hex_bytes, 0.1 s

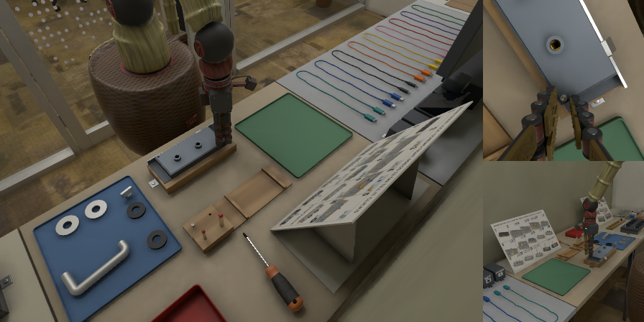R -61 590 575, 0 100 0, -21 0 98, 15. Base. Camera 1479, -1 77 63, 100 1 0

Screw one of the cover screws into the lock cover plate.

80380F80280A7F4548E23800800800
